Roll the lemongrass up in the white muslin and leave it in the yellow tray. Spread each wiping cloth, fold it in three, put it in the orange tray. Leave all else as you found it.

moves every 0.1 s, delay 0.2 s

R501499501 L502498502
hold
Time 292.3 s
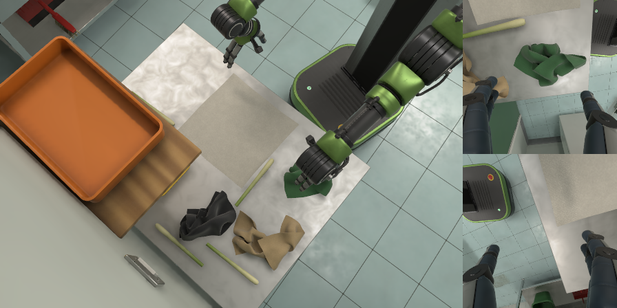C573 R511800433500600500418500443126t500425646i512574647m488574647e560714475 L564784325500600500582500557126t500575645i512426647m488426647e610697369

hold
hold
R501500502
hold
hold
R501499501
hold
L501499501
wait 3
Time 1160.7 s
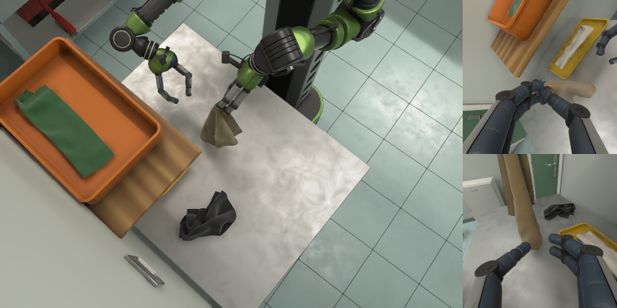C573 R460785385546542422414500449028t500477645i512522646m488522647e480729472 L494734355440566454506561579000t500506645i512497647m488496647e583728416

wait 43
R503499503499502500500 L501499501502498500500
R506499506498505499500 L501499501504496501500
R510500510496509499500 L501498501507493501500
R512500514495512498500 L501497502510491501500
R514500516494513498500 L501497502511489501500
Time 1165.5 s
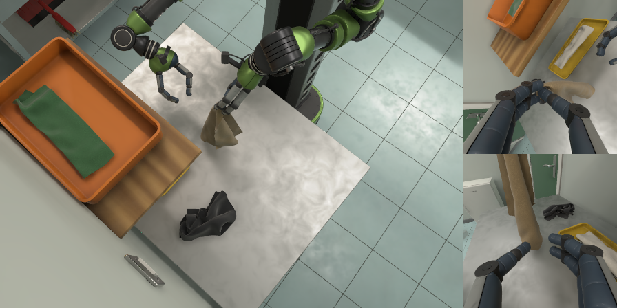C573 R461785386543541420412500452028t500477645i512522646m488522647e484730475 L494734354442567454503559581000t500506645i512497647m488496647e583728416

R515500516494514498500 L501497503512489502500
R515500516494514498500 L502498502512489502500
R515500516494514498500 L502497502512489502500
R514500516494514498500 L501497501512489502500
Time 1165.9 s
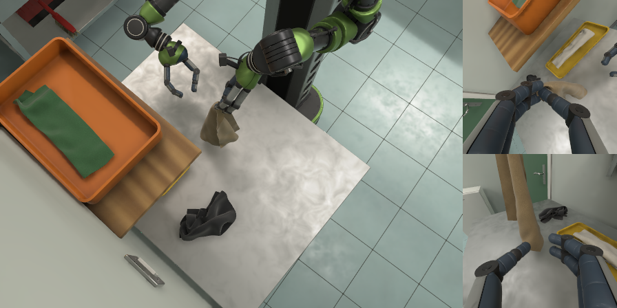C573 R465785391531535412406499467028t500477645i512522646m488522647e495729484 L494734355446572456491547588000t500506645i512497647m488496647e580729414

R514500515495514498500 L501497502512489502500
R512500513496512498500 L501497502512488501500
R509500509497508499500 L501497502512488501500
R505500506498505500500 L501498502512488501500
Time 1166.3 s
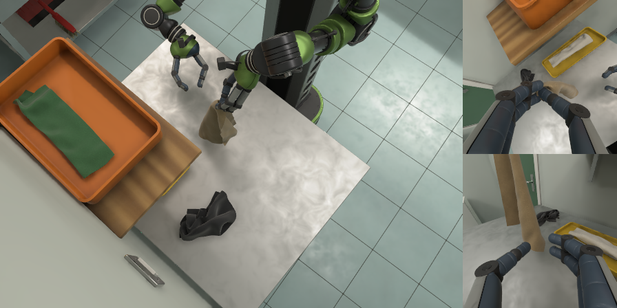C573 R469785396516529406401500483028t500477645i512522646m488522647e505727491 L494733355450577460478534592000t500506645i512497647m488496647e578729413

L501498501512489502500
L501498501512489502500
L501497501512489502500
L502497501511489502500
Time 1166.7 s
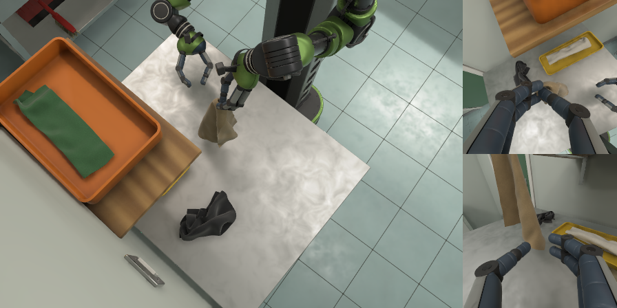C573 R471785398511526404401500489028t500477645i512522646m488522647e508727493 L495732356455582465465520592000t500506645i512497647m488497647e577729411

L502497502511488502500
L502498502512488502500
L501498502512488502500
L501498501512489502500
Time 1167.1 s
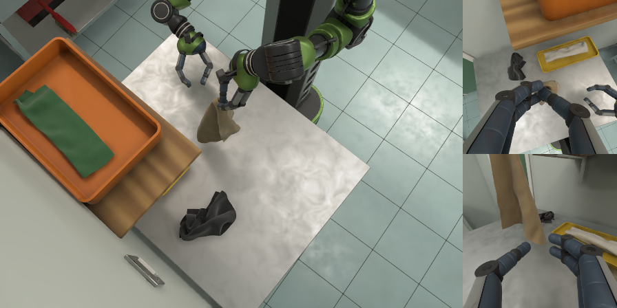C573 R471785398511526404401500489028t500477645i512522646m488522647e508727493 L495732356458586471452507588000t500506645i512497647m488497647e576729411

L501497501511489501500
L501497501510488501500
L502497502509487500500
L502498502509486500500
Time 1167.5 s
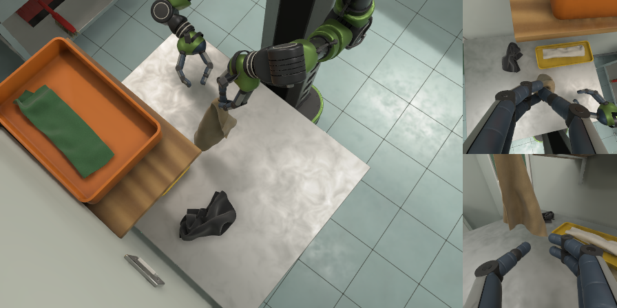C573 R471785398511526404401500489028t500477645i512522646m488522647e508727493 L495731357460589477441494580000t500506645i512497647m488497647e575729410

L502498502508486500500
L501498502508485500500
L501498502508485500500
L501498502508485500500
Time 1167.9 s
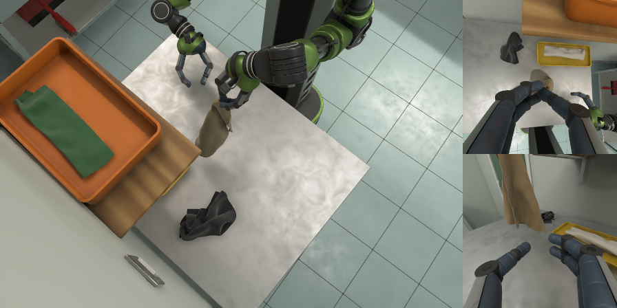C573 R471785398511526404401500489028t500477645i512522646m488522647e508727493 L496731357464591481428486568000t500506645i512496647m488497647e576729411

L501498502508486500500
L502498502508486500500
L502498502508486499500
L502498502508486499500
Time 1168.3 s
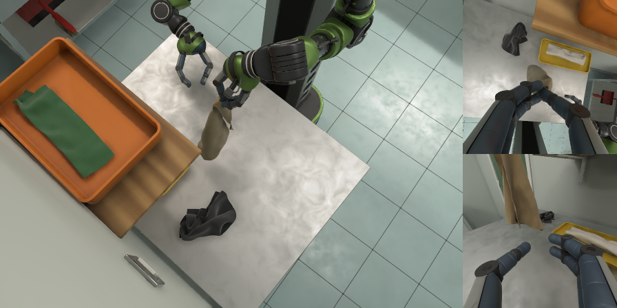C573 R471785398511526404401500489028t500477645i512522646m488522647e508727493 L496730357467593484418480553000t500506645i512496647m488497647e576729411

L501497501508485499500
L501497501508485500500
L501498501507485500500
L502498502507486500500
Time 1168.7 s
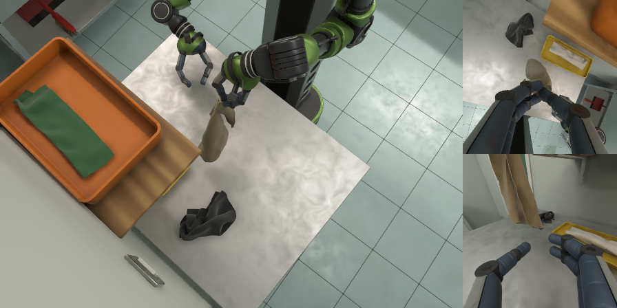C573 R471785398511526404401500489028t500477645i512522646m488522647e508727493 L496730358471595488410477536000t500506645i512496647m488497647e576729411

L502498502508486500500
L502498502508486500500
L501498502508485499500
L501498502508485499500
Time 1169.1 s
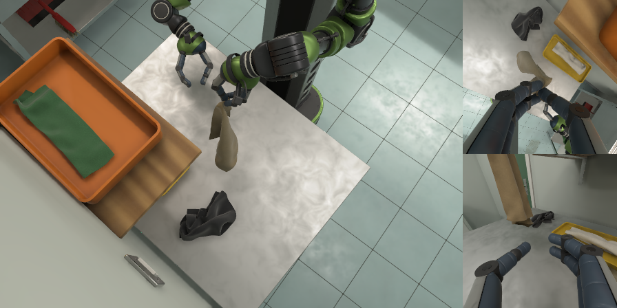C573 R471785398511526404401500489028t500477645i512522646m488522647e508727493 L497729358473596492405475518000t500505645i512496647m488497647e577729412

L501498501508486499500
L501498501506489500500
L501499501504492500500
L501499501502495500500
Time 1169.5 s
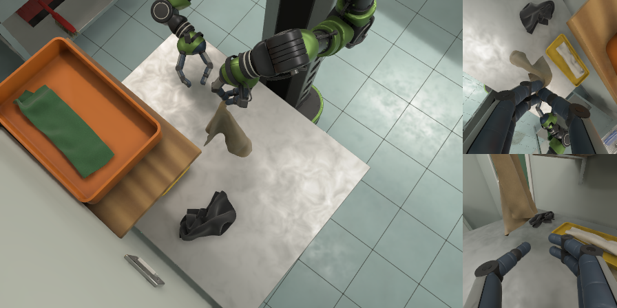C573 R471785398511526404401500489028t500477645i512522646m488522647e508727493 L497729359475597497403475499000t500505645i512496647m488497647e576729411

hold
hold
hold
hold
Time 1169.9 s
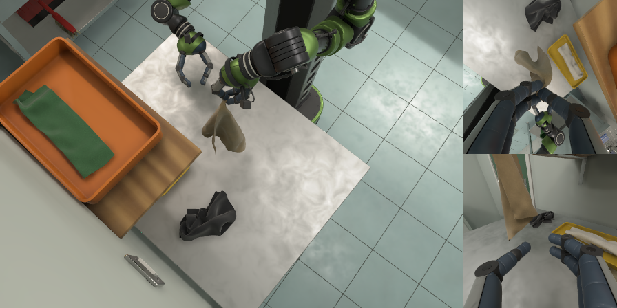C573 R471785398511526404401500489028t500477645i512522646m488522647e508727493 L497729359475597498403475492000t500505645i512496647m488497647e577729411

hold
hold
hold
hold
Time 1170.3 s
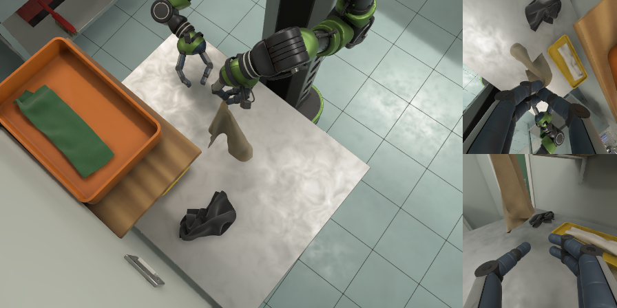C573 R471785398511526404401500489028t500477645i512522646m488522647e508727493 L497729359475597498403475492000t500505645i512496647m488497647e577729411

hold
hold
hold
hold
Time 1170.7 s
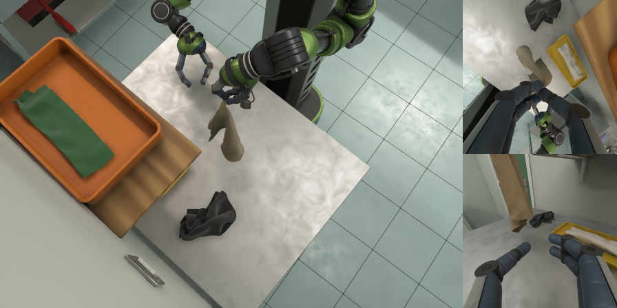C573 R471785398511526404401500489028t500477645i512522646m488522647e508727493 L497729359475597498403475492000t500505645i512496647m488497647e577729411

hold
hold
hold
hold
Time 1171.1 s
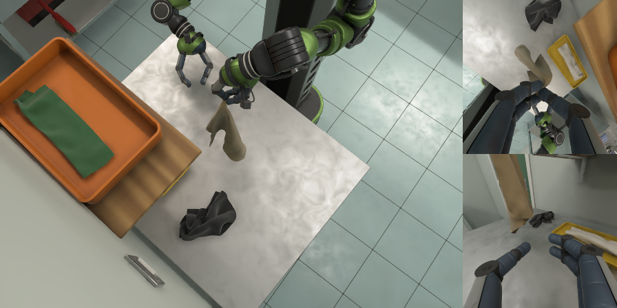C573 R471785398511526404401500489028t500477645i512522646m488522647e508727493 L497729359475597498403475492000t500505645i512496647m488497647e577729411

hold
hold
hold
hold
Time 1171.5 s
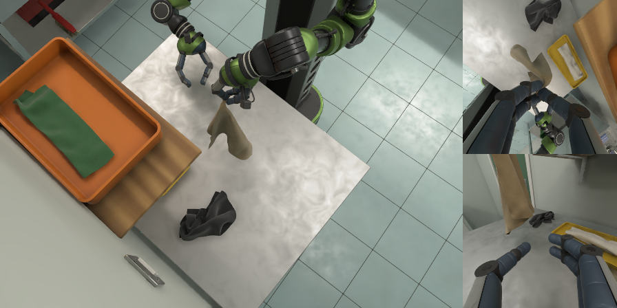C573 R471785398511526404401500489028t500477645i512522646m488522647e508727493 L497729359475597498403475492000t500505645i512496647m488497647e577729411

hold
hold
hold
hold
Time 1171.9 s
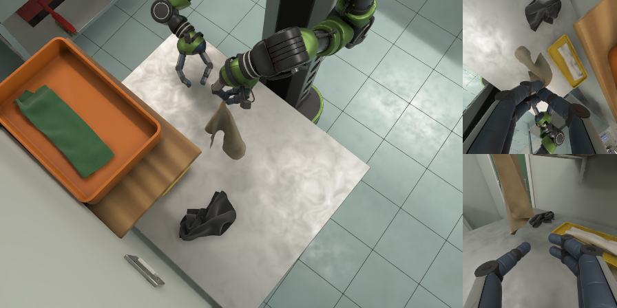C573 R471785398511526404401500489028t500477645i512522646m488522647e508727493 L497729359475597498403475492000t500505645i512496647m488497647e577729411

hold
hold
hold
hold
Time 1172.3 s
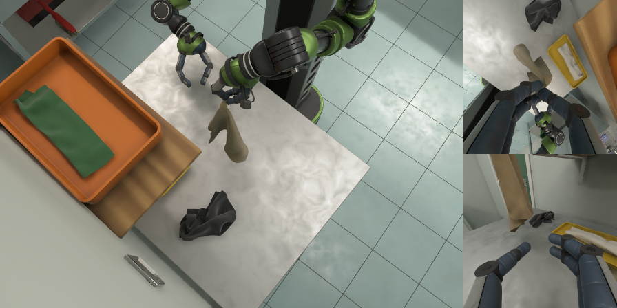C573 R471785398511526404401500489028t500477645i512522646m488522647e508727493 L497729359475597498403475492000t500505645i512496647m488497647e577729411

hold
hold
hold
hold
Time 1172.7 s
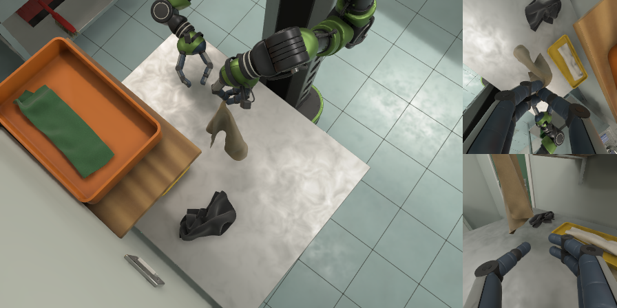C573 R471785398511526404401500489028t500477645i512522646m488522647e508727493 L497729359475597498403475492000t500505645i512496647m488497647e577729411

hold
hold
hold
hold
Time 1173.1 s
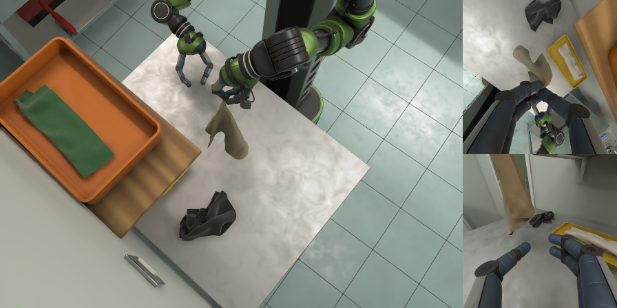C573 R471785398511526404401500489028t500477645i512522646m488522647e508727493 L497729359475597498403475492000t500505645i512496647m488497647e577729411

hold
L501500501499502500500
L501500501498505500500
L500500500496508500500
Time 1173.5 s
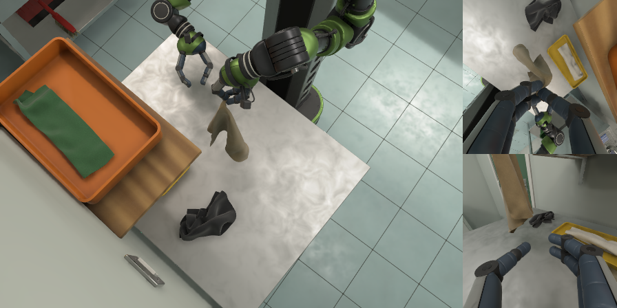C573 R471785398511526404401500489028t500477645i512522646m488522647e508727493 L497729359475597498403475492000t500505645i512496647m488497647e577729411

L500500499494511500500
L499500499493512501500
L499501499492513501500
L500501500492513501500
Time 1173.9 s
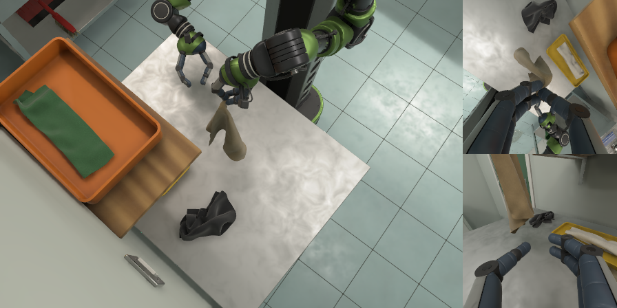C573 R471785398511526404401500489028t500477645i512522646m488522647e508727493 L497729358475597495403475504000t500505645i512496647m488497647e576729411

L500501500492513500500
L500500500493513500500
L499500499493514500500
L499500499493514501500
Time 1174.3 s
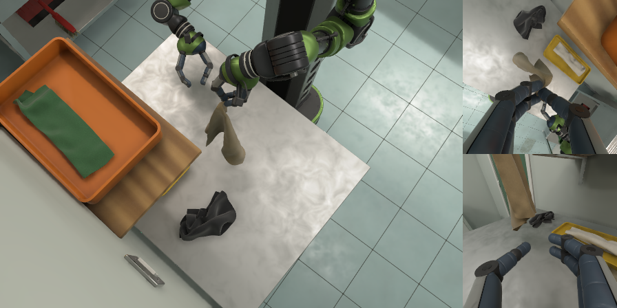C573 R471785398511526404401500489028t500477645i512522646m488522647e508727493 L496729358473596490405476521000t500505645i512496647m488497647e576729411

L499501499493514501500
L500501499493513501500
L500501500493513500500
L500500499492513500500
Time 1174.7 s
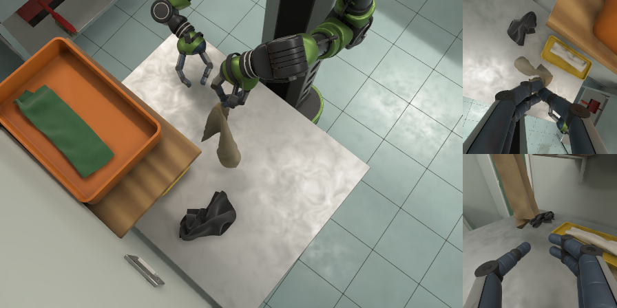C573 R471785398511526404401500489028t500477645i512522646m488522647e508727493 L496730357470595487410477538000t500505645i512497647m488497647e576729411

L499500500492513500500
L499500499492513500500
L500501499493513500500
L500501499493514501500
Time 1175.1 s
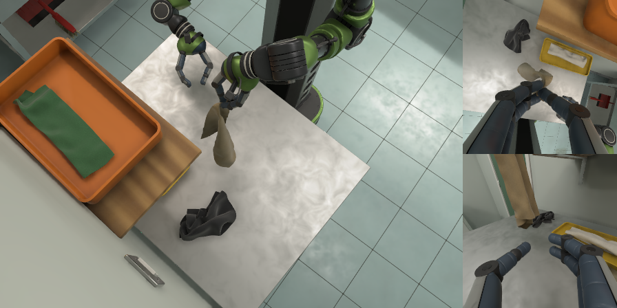C573 R471785398511526404401500489028t500477645i512522646m488522647e508727493 L495730357468593483418481554000t500505645i512497647m488496647e575729410

L500501500493514501500
L500500500493514501500
L500500500492513500500
L500501499492513500500
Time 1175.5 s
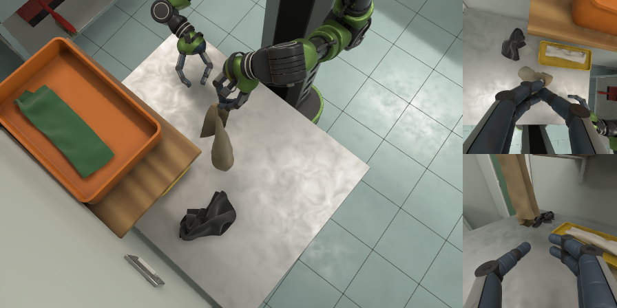C573 R471785398511526404401500489028t500477645i512522646m488522647e508727493 L495730356464591480428486568000t500505645i512497647m488496647e574730409

L499501499493513500500
L500500499494511500500
L500500500496508500500
hold
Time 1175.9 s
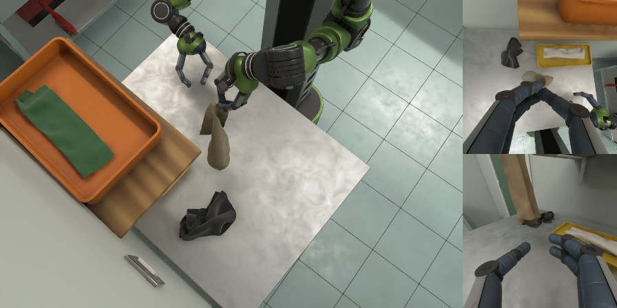C573 R471785398511526404401500489028t500477645i512522646m488522647e508727493 L494731356460589478440492579000t500506645i512497647m488496647e574730409

hold
hold
hold
hold
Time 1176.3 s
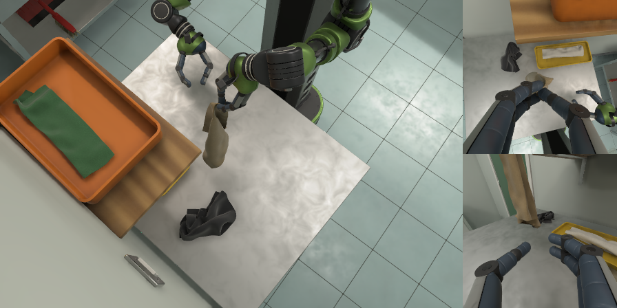C573 R471785398511526404401500489028t500477645i512522646m488522647e508727493 L494731355459589478444495582000t500506645i512497647m488496647e573730408

hold
hold
hold
hold
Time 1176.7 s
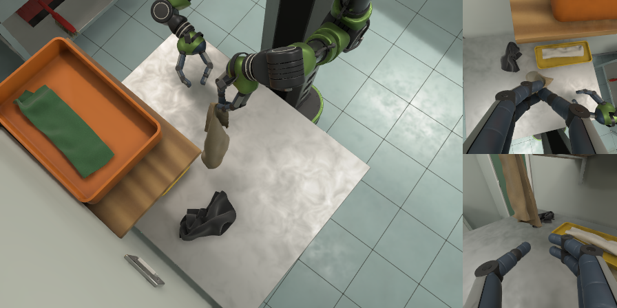C573 R471785398511526404401500489028t500477645i512522646m488522647e508727493 L494731355459589478444495582000t500506645i512497647m488496647e573730408

hold
hold
hold
hold
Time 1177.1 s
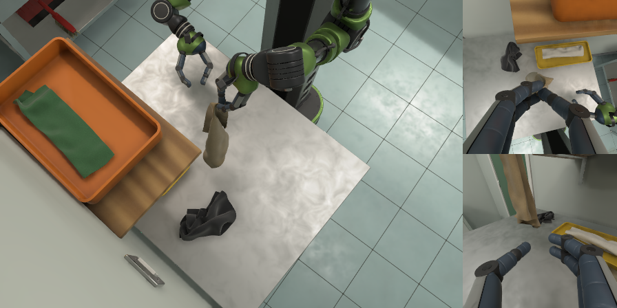C573 R471785398511526404401500489028t500477645i512522646m488522647e508727493 L494731355459589478444495582000t500506645i512497647m488496647e573730408

hold
hold
hold
hold
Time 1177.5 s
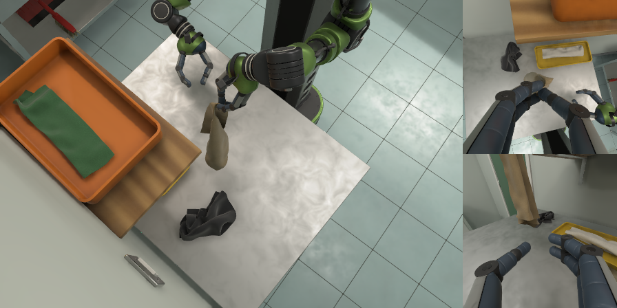C573 R471785398511526404401500489028t500477645i512522646m488522647e508727493 L494731355459589478444495582000t500506645i512497647m488496647e573730408

hold
hold
hold
hold
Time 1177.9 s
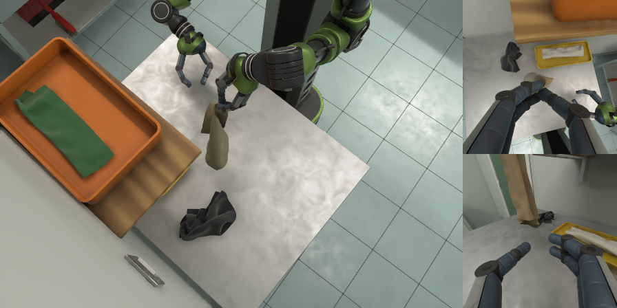C573 R471785398511526404401500489028t500477645i512522646m488522647e508727493 L494731355459589478444495582000t500506645i512497647m488496647e573730408

hold
hold
hold
hold
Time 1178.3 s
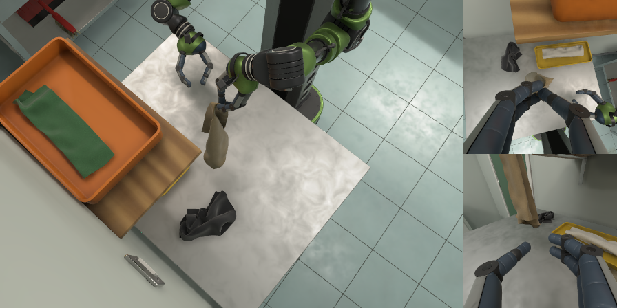C573 R471785398511526404401500489028t500477645i512522646m488522647e508727493 L494731355459589478444495582000t500506645i512497647m488496647e573730408

hold
hold
hold
hold
hold
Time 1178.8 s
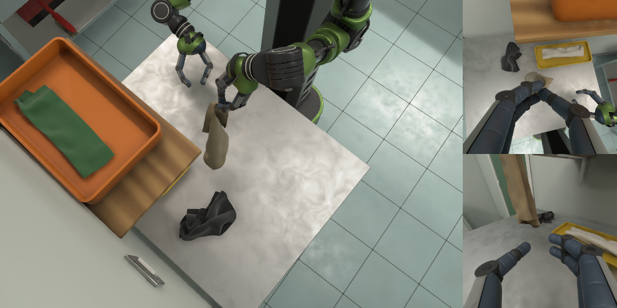C573 R471785398511526404401500489028t500477645i512522646m488522647e508727493 L494731355459589478444495582000t500506645i512497647m488496647e573730408

hold
hold
hold
hold
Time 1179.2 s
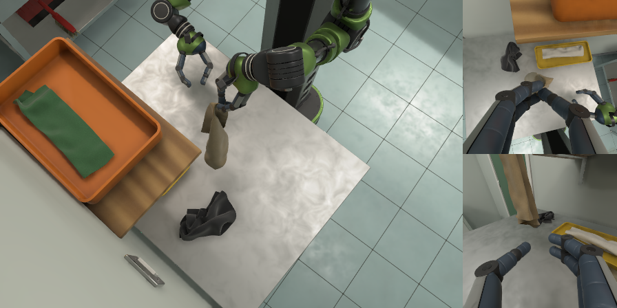C573 R471785398511526404401500489028t500477645i512522646m488522647e508727493 L494731355459589478444495582000t500506645i512497647m488496647e573730408

hold
hold
hold
hold
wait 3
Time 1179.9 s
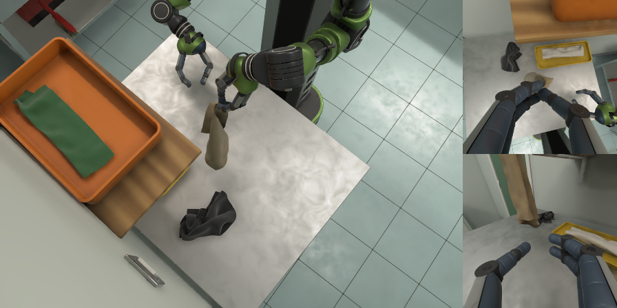C573 R471785398511526404401500489028t500477645i512522646m488522647e508727493 L494731355459589478444495582000t500506645i512497647m488496647e573730408

hold
hold
hold
hold
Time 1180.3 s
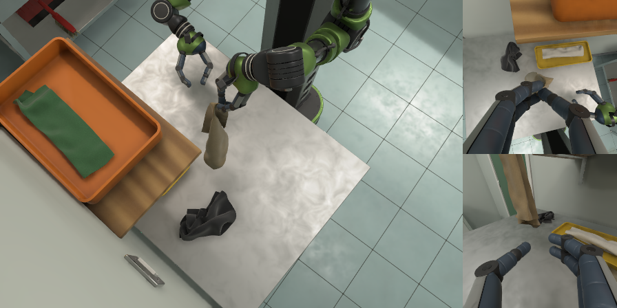C573 R471785398511526404401500489028t500477645i512522646m488522647e508727493 L494731355459589478444495582000t500506645i512497647m488496647e573730408

hold
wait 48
R501499497500498500500 L501499500498501500500
R501499494500496500500 L501499500496503500500
R500499490500493500500 L500499501495505501500
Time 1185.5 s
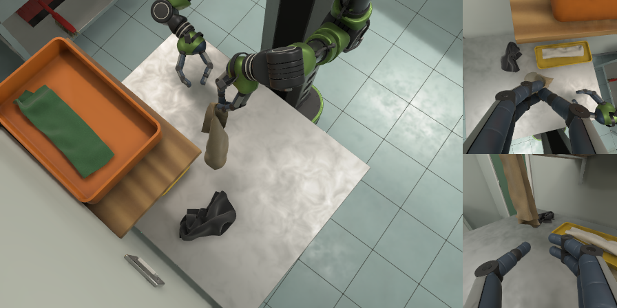C573 R471785398511526404401500489028t500477645i512522646m488522647e508727493 L494731355459589478444495582000t500506645i512497647m488496647e573730408

R500499487500491500500 L500500501493507501500
R499498484500490500500 L500500501493508500500
R499498483500489500500 L500500501492508500500
R500498484501489500500 L500500501492508500500
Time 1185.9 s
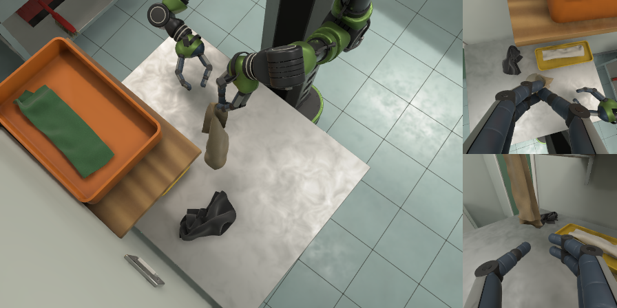C573 R471785394519526405402500481028t500477645i512522646m488522647e502728489 L494731355457587475449500586000t500506645i512497647m488496647e574730409

R500498484501489500500 L501500501492508500500
R500498484501489500500 L501499501492508500500
R500498484501490500500 L501499501492507500500
R500498487500492500500 L501499501494506500500
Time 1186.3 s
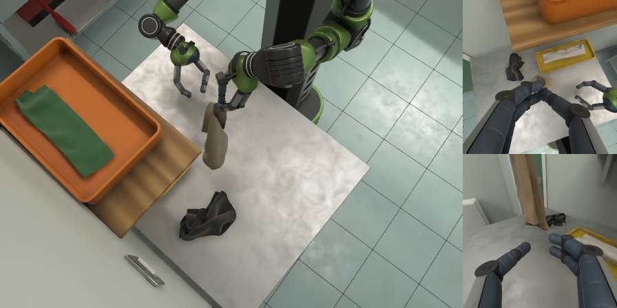C573 R471784388531527409405500468028t500477645i512522646m488522647e493729483 L494731355455584471457508590000t500506645i512497647m488496647e575730410

R500498491500494500500 L501500501495504501500
hold
hold
hold
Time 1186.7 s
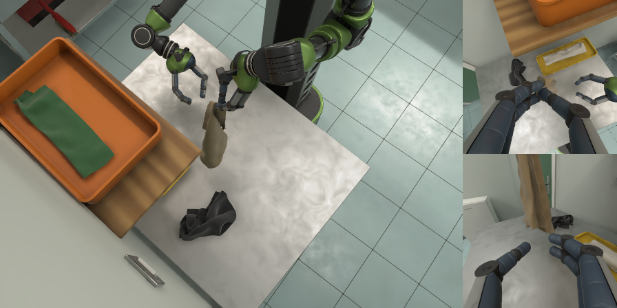C573 R471784383539527412409500459028t500477645i512522646m488522647e488730479 L494731355452582468463514592000t500506645i512497647m488496647e576729411

L501499501
hold
R501500500
hold
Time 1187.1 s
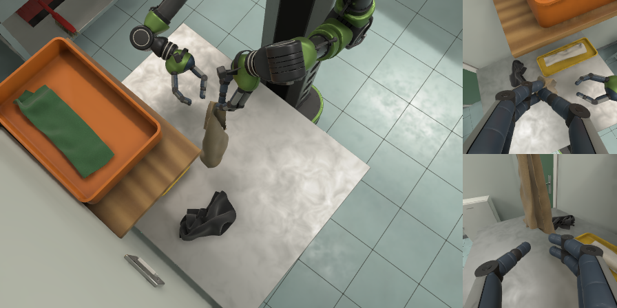C573 R471784383540527412409500459028t500477645i512522646m488522647e488730479 L494731355452581468463515592000t500506645i512497647m488496647e576729411

hold
hold
hold
hold
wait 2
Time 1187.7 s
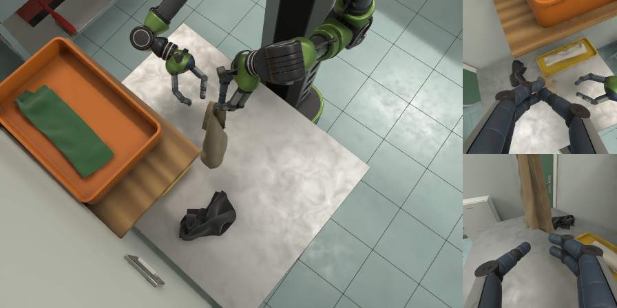C573 R471784383540527412409500459028t500477645i512522646m488522647e488730479 L494731355452581468463515592000t500506645i512497647m488496647e576729411

hold
hold
hold
hold
